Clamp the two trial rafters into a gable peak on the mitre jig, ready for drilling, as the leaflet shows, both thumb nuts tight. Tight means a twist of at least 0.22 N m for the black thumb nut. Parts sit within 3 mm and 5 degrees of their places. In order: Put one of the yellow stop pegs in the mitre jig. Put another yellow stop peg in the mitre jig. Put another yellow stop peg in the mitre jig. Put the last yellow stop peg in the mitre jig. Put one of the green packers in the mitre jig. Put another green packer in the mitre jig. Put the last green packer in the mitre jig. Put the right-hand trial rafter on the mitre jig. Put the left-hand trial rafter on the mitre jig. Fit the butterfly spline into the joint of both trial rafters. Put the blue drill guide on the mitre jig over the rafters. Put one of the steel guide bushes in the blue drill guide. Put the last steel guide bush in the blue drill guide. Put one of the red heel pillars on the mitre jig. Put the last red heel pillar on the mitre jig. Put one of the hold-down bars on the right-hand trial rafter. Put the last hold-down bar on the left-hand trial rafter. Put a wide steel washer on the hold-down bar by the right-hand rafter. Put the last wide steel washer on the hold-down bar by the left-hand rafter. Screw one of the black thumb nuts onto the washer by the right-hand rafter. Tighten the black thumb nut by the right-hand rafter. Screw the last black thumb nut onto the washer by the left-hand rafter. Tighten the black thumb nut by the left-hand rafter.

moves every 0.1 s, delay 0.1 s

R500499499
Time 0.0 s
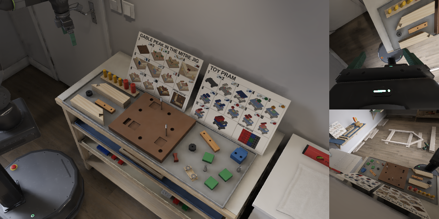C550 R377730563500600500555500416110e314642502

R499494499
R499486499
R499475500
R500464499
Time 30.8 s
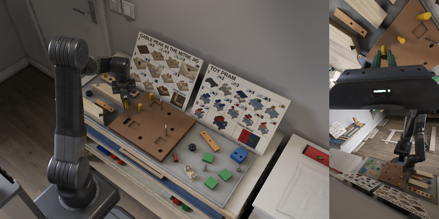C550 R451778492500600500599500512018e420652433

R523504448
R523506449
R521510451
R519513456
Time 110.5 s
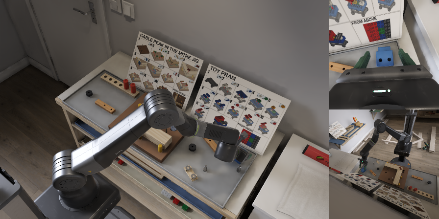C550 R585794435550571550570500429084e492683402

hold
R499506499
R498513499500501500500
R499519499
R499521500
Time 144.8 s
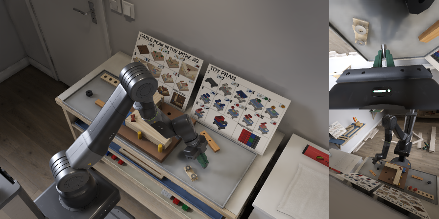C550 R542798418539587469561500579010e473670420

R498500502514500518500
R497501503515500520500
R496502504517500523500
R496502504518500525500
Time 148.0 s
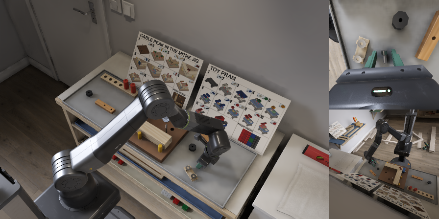C550 R538807425482597514561500579042e485679412

R496500502491500488500
R496500502492500490500
R497499502494500493500
R498499501497500495500
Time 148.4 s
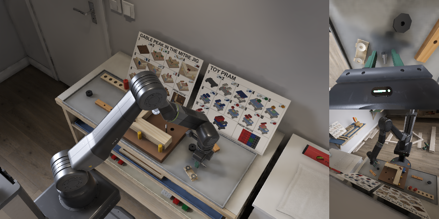C550 R536807426497600502561500579042e480675417

R498500500
hold
hold
hold
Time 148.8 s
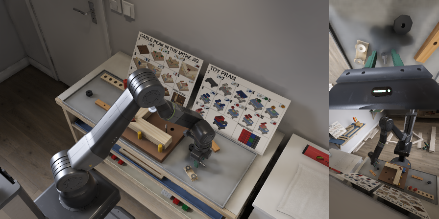C550 R536807426500600500561500579042e480675418

R499501499500498500500
R499502499500497501460
R499502499500498501460
R499500500500499500460
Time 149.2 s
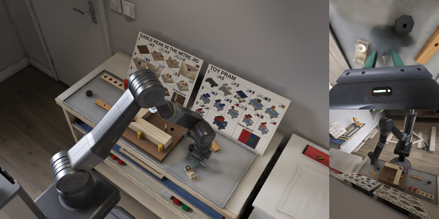C550 R536808426499600500559500581042e480676418

R499499500
hold
R499499500500500500477
hold
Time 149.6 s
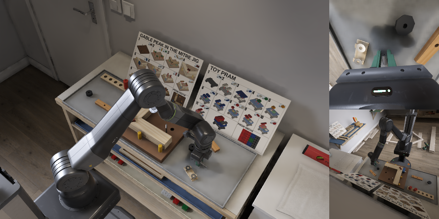C550 R536808426500600500559500581016e480676418

hold
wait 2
R498489500
R495477502
R485467508
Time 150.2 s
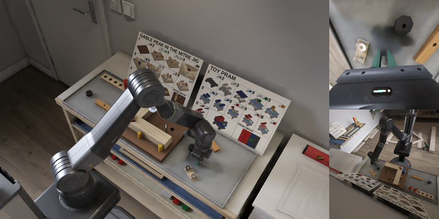C550 R536803426500600500559500581016e478673417

R475463515499500499500
R466464521
R460469524499500499500
R457475526
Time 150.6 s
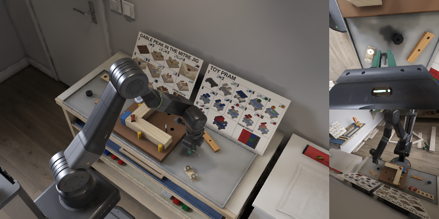C550 R522789435501600499559500581016e462661418

R455479527500501500500
R454481527500501500500
R454483527499500499500
R454485528
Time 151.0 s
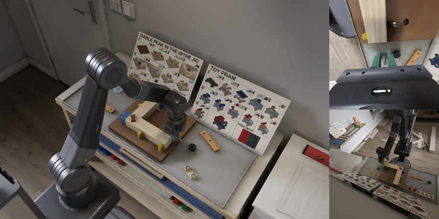C550 R503781447503600498560500580016e446653420

R453487529
R453488528500501500500
R453490528500501499500
R453491529
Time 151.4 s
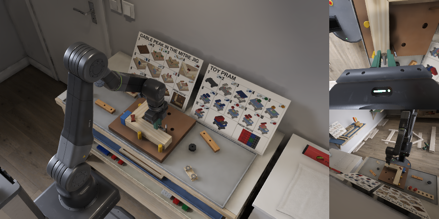C550 R483775459504600497560500580016e433649421

R452493529500500500500
R453494529499500500500
R453496529
R452498529500501499500
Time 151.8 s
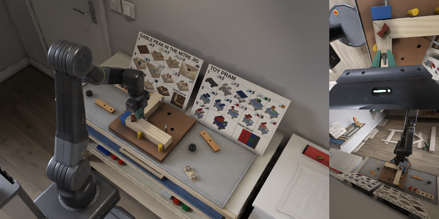C550 R463773472505600495560501580016e422648423

R452500530500501499500
R453503529
R455508529500500500500
R459515525
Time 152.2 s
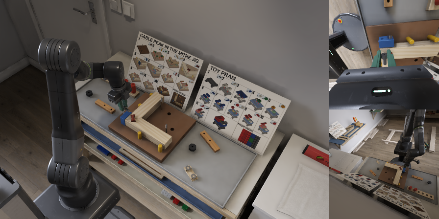C550 R442775485507600495561500579016e413649429

R466523521499500500500
R480532512
R493538504
R500533500
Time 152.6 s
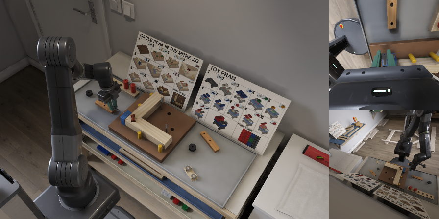C550 R433788491507600493561501579016e410656442

R501524499
R500512499
R500503499
hold
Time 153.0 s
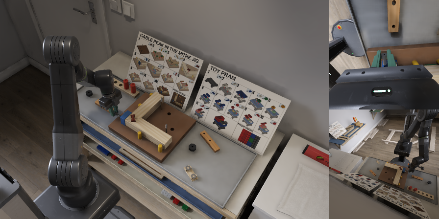C550 R433794491507600494561501579016e410659447

hold
hold
hold
R501499498
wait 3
R503501497500500499500
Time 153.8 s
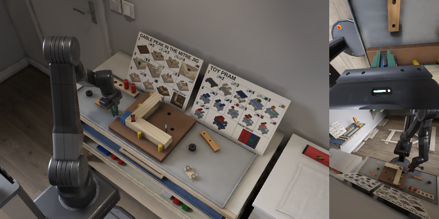C550 R433794491507600494561501579016e410659447

R505501496500500498500
R505501496
R505500496
R505499495
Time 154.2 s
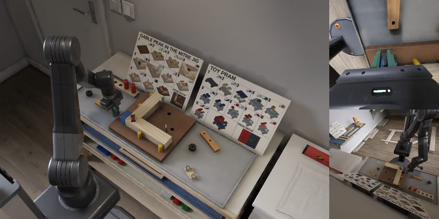C550 R435795490509599494561500579016e411659447

R504499496
R502499497
hold
hold
R504499496500499500500
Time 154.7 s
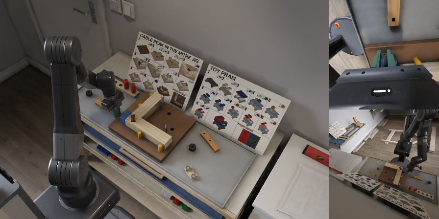C550 R436795489509599494561500579016e411659446

R508499493
R509499492
R508499493
R507499493
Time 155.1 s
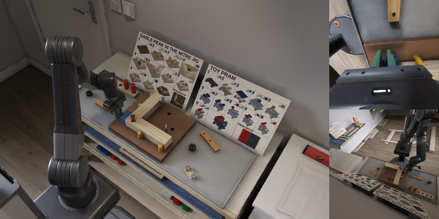C550 R439795486509599494560500580016e413659445

R506500494
hold
hold
R501500498500500500510
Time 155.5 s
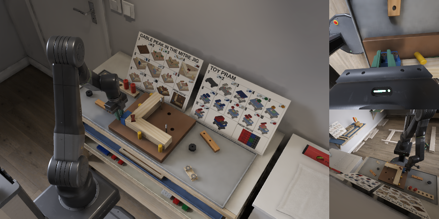C550 R441795485509599494560500580016e414658445

R501500498500500500505
hold
hold
R500498500
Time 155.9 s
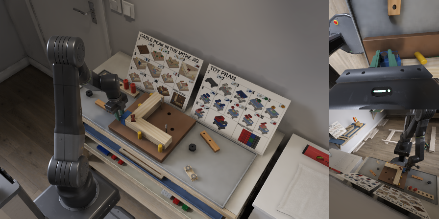C550 R441795485509599494560500580021e414658445

R498489501
R496479503
R496470507500502500500
R499467514500505500533
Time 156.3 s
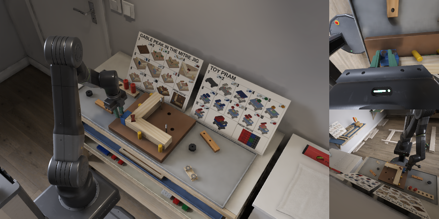C550 R440787487509599494561500579021e413655440

R504471526501511501500
R508478537502517502500
R511485542502519502500
R512490543502519502500
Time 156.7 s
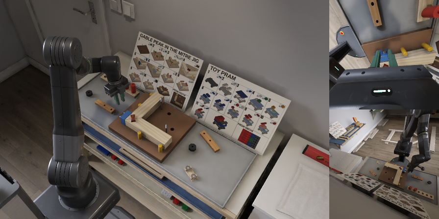C550 R443777502505600494577499564038e415656441

R513493543502519502500
R512495542503519502500
R512498541503519501500
R513500541503519501500
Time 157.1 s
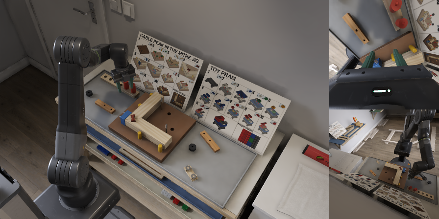C550 R448775521502600496592500539054e419664452

R513503541503518501500
R512507538503517500500
R509511527502513500500
R506512516502508500500
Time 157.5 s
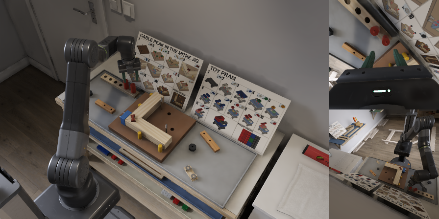C550 R453778537500600499599500516054e422674462

R503507507
R501501501501501500500
hold
R500499498
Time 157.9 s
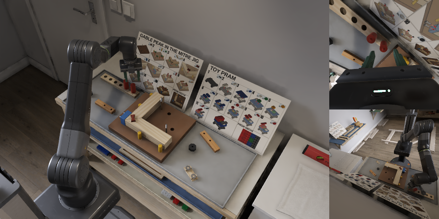C550 R454780539500600500599500512054e423676464

R500501498
R499507498
R498515498500499500500
R499522499
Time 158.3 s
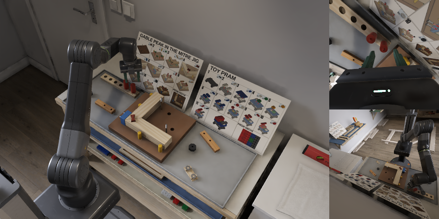C550 R454784538500600500599500513054e423677465

R500525499
R500522499
R500515498
R500507498
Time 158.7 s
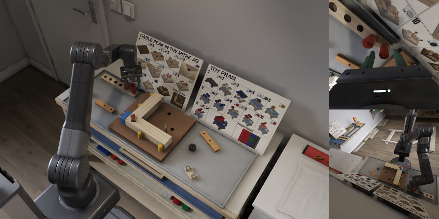C550 R454794538500600500599500513054e423682468

hold
R500499499
R500499499500500500460
R500499499500500501460
R500499499500500500460
R500499498500500500460
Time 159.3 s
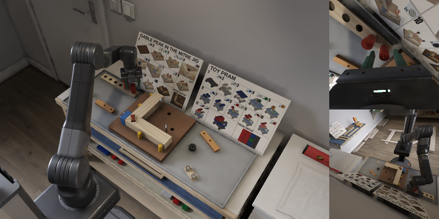C550 R454794538500600500599500513037e423682468

R500499498500500500473
hold
R500499499
hold
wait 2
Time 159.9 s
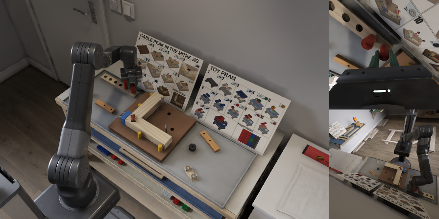C550 R454794538500600500599500513026e423682468

hold
hold
hold
R500490499
R501479498
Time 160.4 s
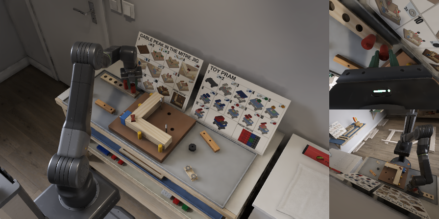C550 R454794538500600500599500513026e423681468

R505467494
R511461490
R520459482
R528463476
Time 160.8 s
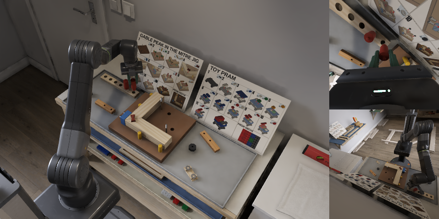C550 R457779536500600500599500513026e424673460

R533469471
R535474469
R536478467
R537482467
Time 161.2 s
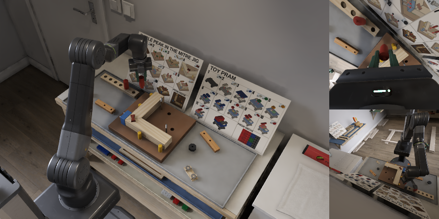C550 R471767523500600500599500513026e430665450

R539486466
R540488466
R539492465
R538496465
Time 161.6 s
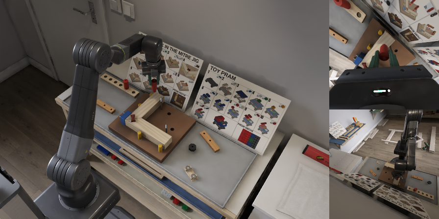C550 R488761509500600500599500513026e438661442

R535503469
R529510474
R517520484
R506528493
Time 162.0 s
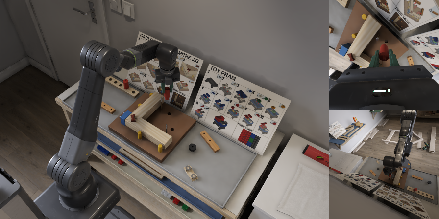C550 R502764496500600500599500513026e444662439

R501536499
R500541500
R499535500
R499523499
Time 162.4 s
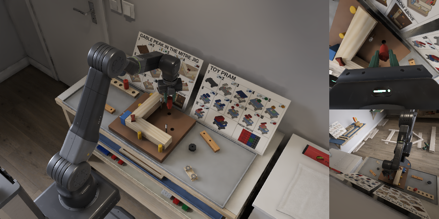C550 R503782496500600500599500513026e448668445

R499510499
hold
R499499499
hold
hold
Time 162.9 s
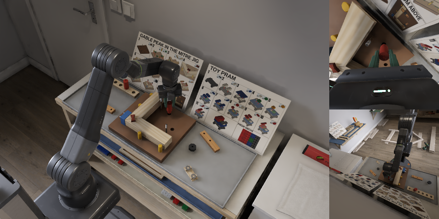C550 R503785496500600500599500513026e449669446

hold
R499499500
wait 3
R499504500
R499510500
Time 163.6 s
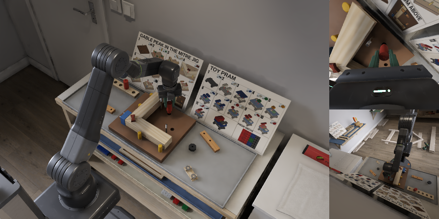C550 R503785496500600500599500513026e449670446

R499513499
R499513499
R500513499
R500511499
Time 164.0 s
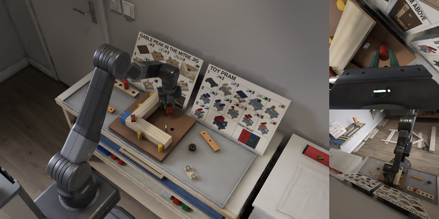C550 R503791496500600500599500513026e451672448

R499506499
R499502499
hold
hold
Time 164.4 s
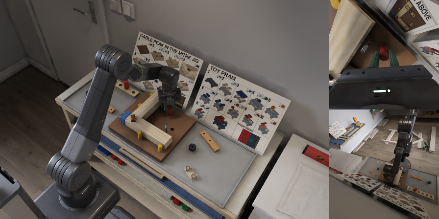C550 R503793496500600500599500513026e451673449

R499501499500500500512
hold
hold
hold
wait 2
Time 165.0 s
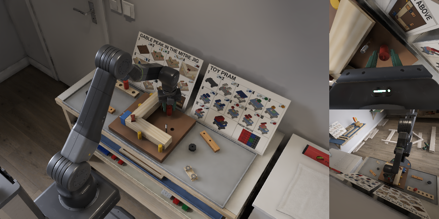C550 R503793496500600500599500513038e451673449

R499494500
R500485500
R499474500
R498464500500501500500
